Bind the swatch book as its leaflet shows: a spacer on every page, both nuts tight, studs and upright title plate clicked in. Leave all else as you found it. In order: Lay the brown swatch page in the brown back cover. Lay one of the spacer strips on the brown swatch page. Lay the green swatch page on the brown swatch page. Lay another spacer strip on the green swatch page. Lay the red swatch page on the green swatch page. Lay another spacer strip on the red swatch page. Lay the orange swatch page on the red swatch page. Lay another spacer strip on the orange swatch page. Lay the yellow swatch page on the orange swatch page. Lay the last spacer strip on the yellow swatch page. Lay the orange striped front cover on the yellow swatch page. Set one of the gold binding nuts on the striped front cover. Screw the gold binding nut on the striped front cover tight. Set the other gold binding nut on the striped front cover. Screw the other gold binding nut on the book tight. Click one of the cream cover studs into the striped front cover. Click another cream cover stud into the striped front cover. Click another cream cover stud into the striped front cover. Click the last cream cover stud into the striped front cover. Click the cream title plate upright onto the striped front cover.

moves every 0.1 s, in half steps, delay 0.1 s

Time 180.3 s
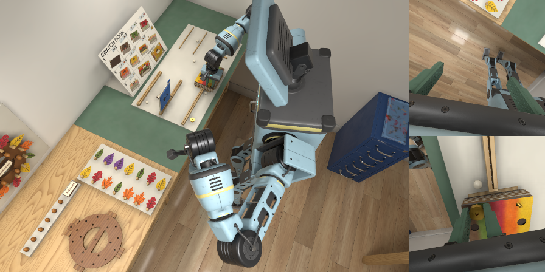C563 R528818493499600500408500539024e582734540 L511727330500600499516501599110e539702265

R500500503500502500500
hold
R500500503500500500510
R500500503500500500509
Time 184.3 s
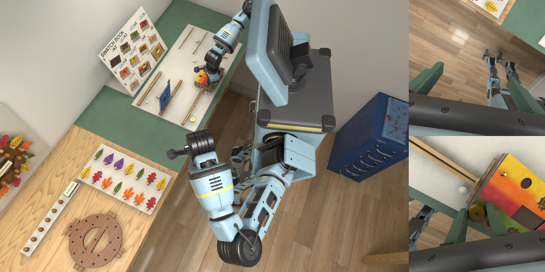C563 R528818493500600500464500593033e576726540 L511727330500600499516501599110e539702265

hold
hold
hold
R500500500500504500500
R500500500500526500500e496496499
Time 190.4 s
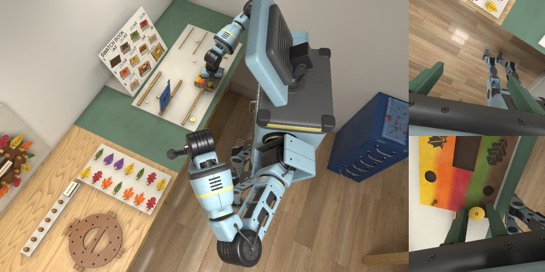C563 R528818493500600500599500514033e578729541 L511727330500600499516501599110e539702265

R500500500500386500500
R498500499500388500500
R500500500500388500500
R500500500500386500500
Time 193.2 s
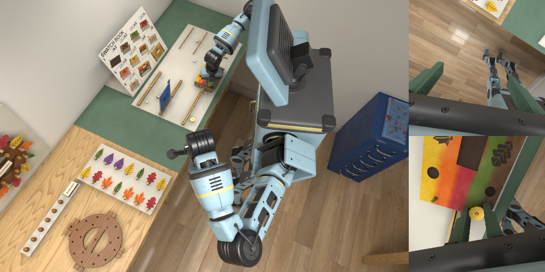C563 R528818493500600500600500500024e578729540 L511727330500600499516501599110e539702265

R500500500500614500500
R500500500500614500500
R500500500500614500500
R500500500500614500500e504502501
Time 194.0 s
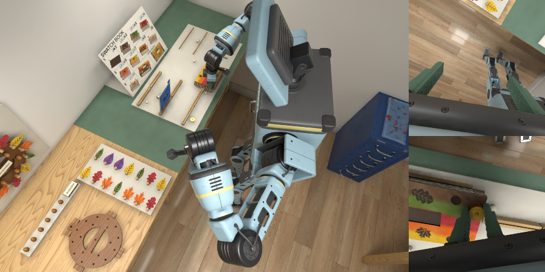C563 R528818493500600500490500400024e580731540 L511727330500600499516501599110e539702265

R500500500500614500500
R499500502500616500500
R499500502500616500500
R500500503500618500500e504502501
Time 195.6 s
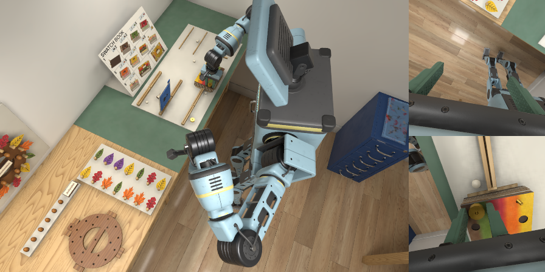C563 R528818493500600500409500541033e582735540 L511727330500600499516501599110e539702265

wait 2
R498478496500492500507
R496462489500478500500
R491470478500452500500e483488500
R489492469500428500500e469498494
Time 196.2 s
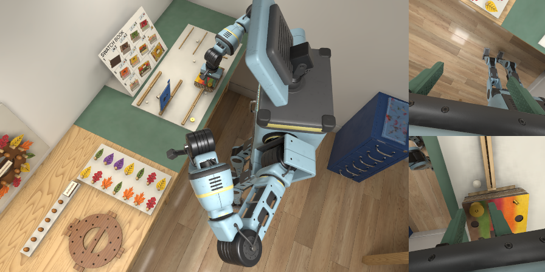C563 R527814492500600500406500534040e582733541 L511727330500600499516501599110e539702265

R484502465500416500500e464506488
R482504464500412500500e462508487
R485504464500412500500e462506487
R488506463500414500500e464508485
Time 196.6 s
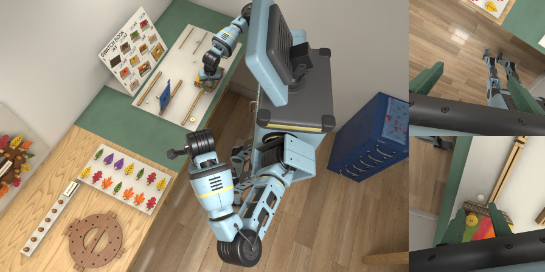C563 R524813485499600500403499476040e575734539 L511727330500600499516501599110e539702265

R485500464500414500500e462504484
R485502464500414500500e460504483
R487506465500414500500e462504481
R484504465500414500500
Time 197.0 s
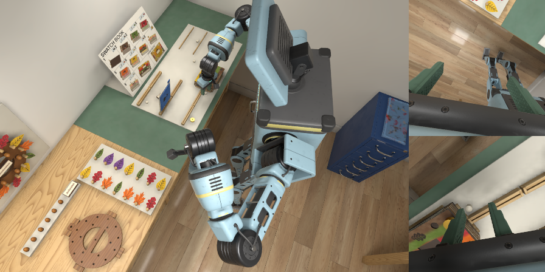C563 R521814477500600500436500423040e567735535 L511727330500600499516501599110e539702266

R485502464500414500500
R488504463501414498500
R485502464500412500500
R485502464500412500500e461494475
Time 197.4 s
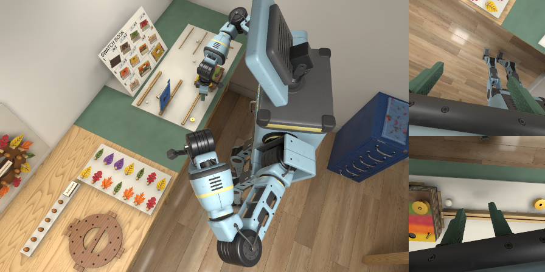C563 R518815469500600500495500400040e559736531 L511727330500600499516501599110e539702265

R485504464500412500500e459492474
R484504465500414500500e462492474
R485504464500414500500e463496472
R485502464500414500500e463494472
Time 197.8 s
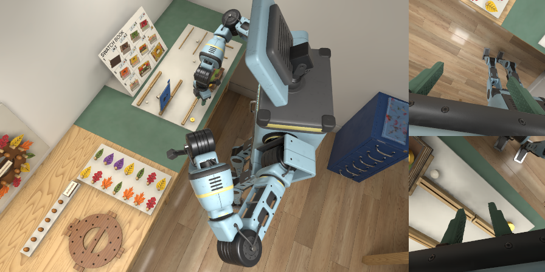C563 R515816462500600500557500418040e550735525 L511727330500600499516501599110e539702266

R488504463500414500500e465494471
R484502465500412500500
R484502465500412500500
R485504464500414500500
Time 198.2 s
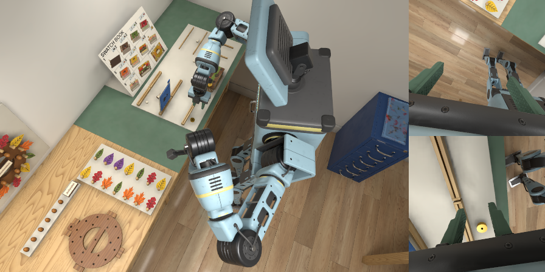C563 R512816454500600500595500469040e542733519 L511727330500600499516501599110e539702265

R485502464500414500500
R485502464500414500500e468488466
R487504465500414500500e469488464
R485504464500414500500e472490464
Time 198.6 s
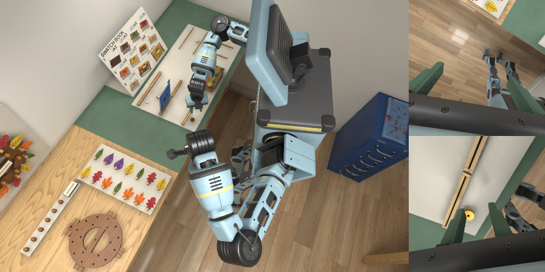C563 R508817446500600500595500532040e536732512 L511727330500600499516501599110e539702265

R485502466500416500500e475492466
R487502468500422500500e477494468
R491504473500438500500e482496474
R492502481500454500500
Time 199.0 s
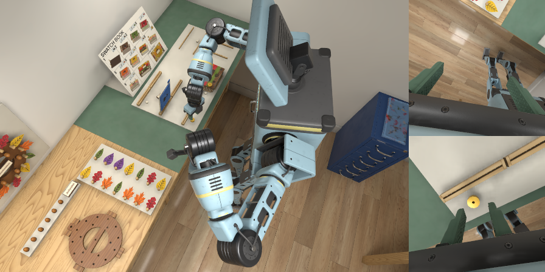C563 R506818439500600501559499581040e530730504 L511727330500600499516501599110e539702266

R494500491500476500500
hold
R500500500
hold
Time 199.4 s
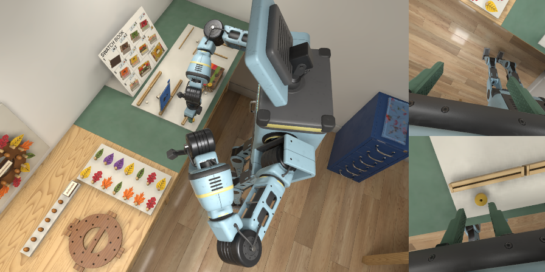C563 R504818436500600501541499591040e528730501 L511727330500600499516501599110e539702265

R502502501
R502518507498500499500
R500534513497498500500
R500538513
R500532510
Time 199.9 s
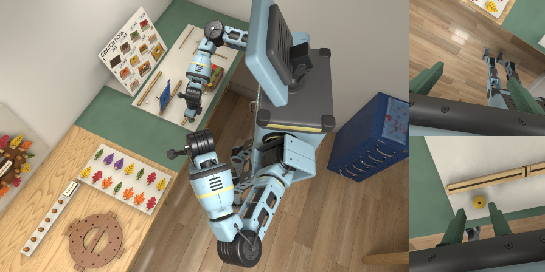C563 R504821437500600500540500591040e529732502 L511727330500600499516501599110e539702265

R501526506
R499520502
R501512498
hold
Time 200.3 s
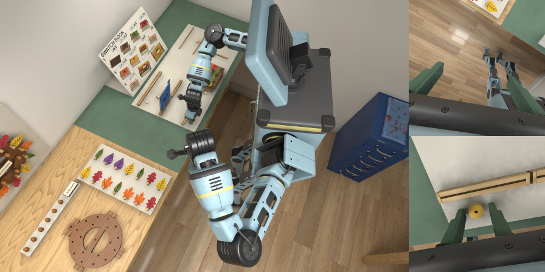C563 R504827439500600499540501592040e530735502 L511727330500600499516501599110e539702265

hold
hold
R500498500500500500460
hold
hold
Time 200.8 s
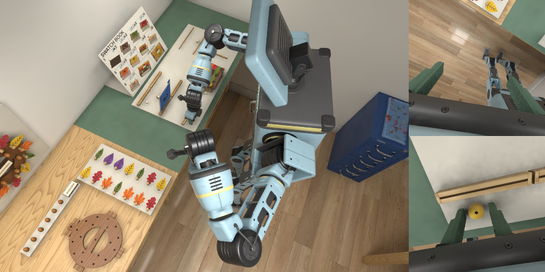C563 R505828439500600499540501592031e530736502 L511727330500600499516501599110e539702265

hold
hold
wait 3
R501476506
R502454517500496500500
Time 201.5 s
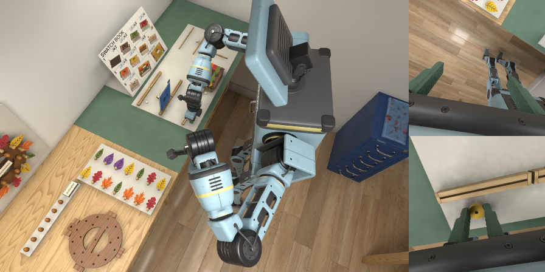C563 R505828439500600499540501592025e530736502 L511727330500600499516501599110e539702265

R508452549500486500500
R518466582500474500500e541458566
R524476604501470498500e555460577
R525478609501468498500e565464577
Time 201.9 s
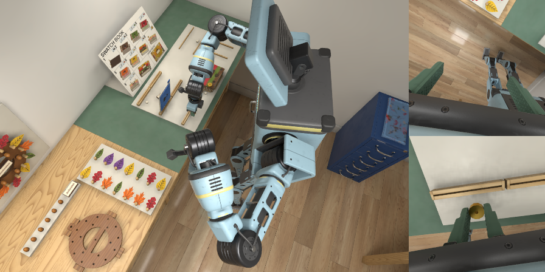C563 R507819449499600500531501595025e535728511 L511727330500600499516501599110e539702265

R527482611501466498500e573470575
R524482611500466500500e578472569
R524482611500468500500
R524482611500466500500
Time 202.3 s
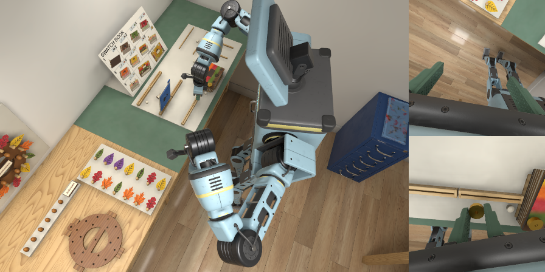C563 R512815472500600500507500600025e550721527 L511727330500600499516501599110e539702265

R524482608501466498500e593498550
R521486598503470500500
R516498575502478501500
R509508547500486500500
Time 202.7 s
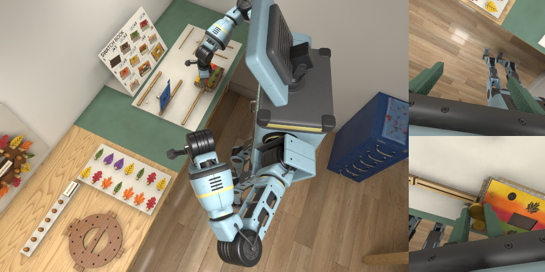C563 R517811495500600500483500599025e570720538 L511727330500600499516501599110e539702265

R505510524501492498500
hold
hold
hold
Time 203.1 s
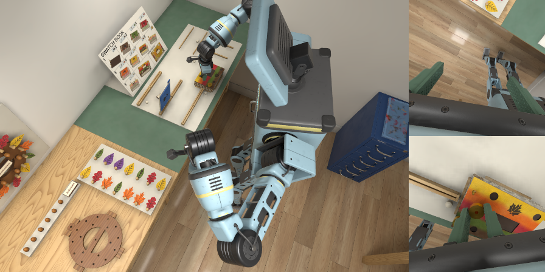C563 R518812502500600500476500597025e574720540 L511727330500600499516501599110e539702265

R482500494
R467500490
R469506491
R479512494
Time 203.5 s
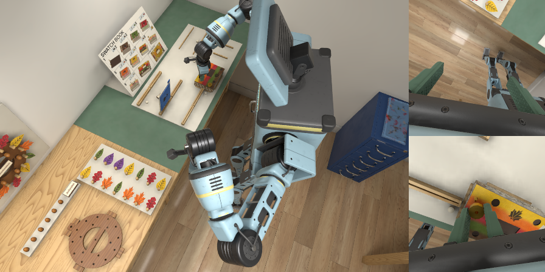C563 R514813500500600500476500597025e571720539 L511727330500600499516501599110e539702265

R491512498499502502500
R498510499
R502510501
R500512500
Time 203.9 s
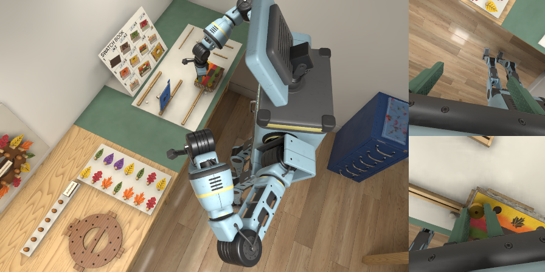C563 R512815500500600500477500597025e568721538 L511727330500600499516501599110e539702265

R500510500
R500508500
hold
R500502500
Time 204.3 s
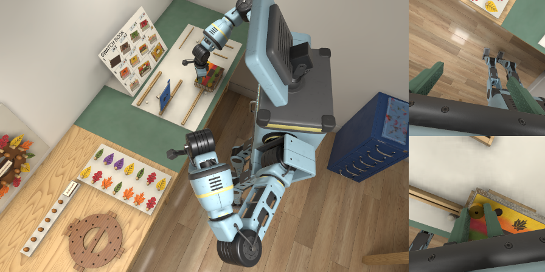C563 R512817500500600500477500597025e567722537 L511727330500600499516501599110e539702265

hold
hold
R500500500500526500500
R500500500500554500500
R501500498500584500500e498500499
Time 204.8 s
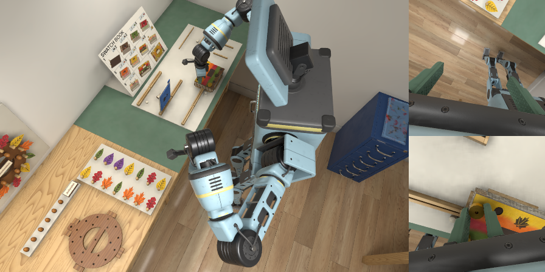C563 R512817500500600500490500599025e567722537 L511727330500600499516501599110e539702265

R501500498500604500500
R498500499501612498500
R498500499500614500500
R498500499500614500500e500504500
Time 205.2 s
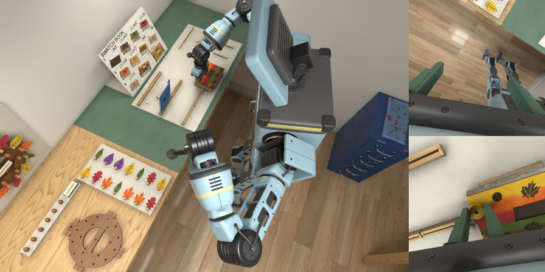C563 R512817500500600500560500580025e568723537 L511727330500600499516501599110e539702265

R498500499500614500500
R498500499500614500500
R498500499500614500500e500504500
R498500499500616500500
